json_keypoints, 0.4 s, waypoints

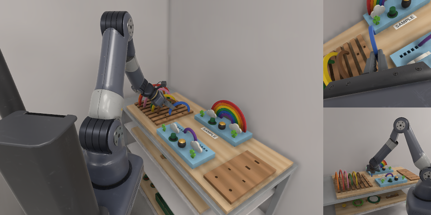R 520 -172 131, 31 -69 -66, -91 -41 0, 8. Base. Camera -393 -279 640, 86 15 -49, 17 -99 -1
{"arm": {"points": [482.4, -89.7, 210.0, 532.7, -166.1, 131.2, 507.4, -177.6, 131.1]}, "base": [0.0, 0.0, 0.000]}

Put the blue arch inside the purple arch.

{"arm": {"points": [481.7, -112.6, 223.4, 490.5, -203.0, 144.3, 470.5, -202.7, 144.3]}}
